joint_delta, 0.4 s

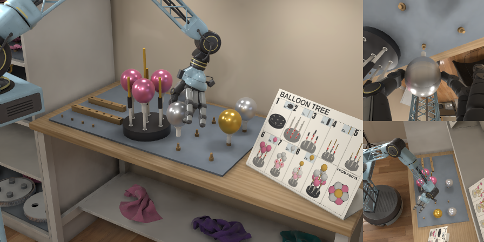R joints 2 58 -26 86 22 68 74, 668 -212 169, -40 13 -91, -33 -94 0, 83, tips 0 -56 176, 30 119 162, 0 50 178, -30 118 163. Torso joints 610. Camera -535 -1323 910, 67 61 -43, 68 -74 0

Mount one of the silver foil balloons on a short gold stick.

R467424486503437563459498t500501500i500504497m500499500r500504497
